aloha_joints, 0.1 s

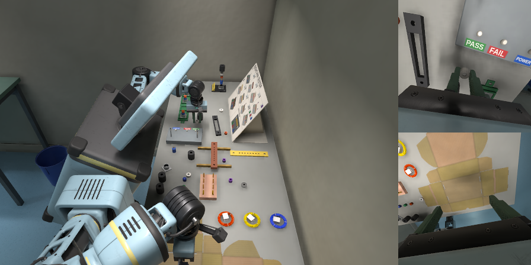R joints 33 117 22 125 126 -94 41, 341 -364 278, 0 0 -100, 0 -100 0, 110. L joints 136 103 -111 123 84 -87 -68, 327 506 39, 0 0 -100, -100 -4 0, 22. Torso joints 358. Base. Camera 388 -695 983, -3 76 -65, 100 4 0
[2.375, 1.804, -1.933, 2.138, 1.464, -1.520, -1.185, 0.20, 0.581, 2.034, 0.392, 2.177, 2.198, -1.633, 0.709, 1.00, 0.358, 0.000, 0.000, 0.000]

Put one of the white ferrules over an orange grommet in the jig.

[2.391, 1.828, -1.848, 2.123, 1.509, -1.607, -1.238, 0.15, 0.581, 2.034, 0.392, 2.178, 2.198, -1.632, 0.710, 1.00, 0.358, 0.000, 0.000, 0.000]
